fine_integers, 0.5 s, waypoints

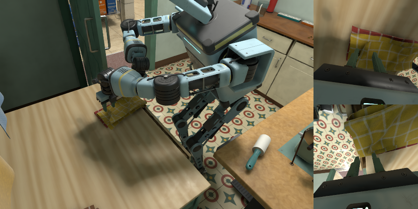R 433 -122 226, 15 -26 -95, 91 40 3, 36. L 595 -20 227, 6 -13 -99, -92 -40 0, 39. Base. Camera 670 791 974, -29 -68 -68, -93 36 4
43272,-12188,22568,15699,23933,-2011,3611,59512,-1954,22716,25558,-16792,1933,3940,0,0,0

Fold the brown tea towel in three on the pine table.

44996,-7933,32318,22488,22040,-83,3611,58446,8136,32595,27395,-13375,2494,3993,11,1,9
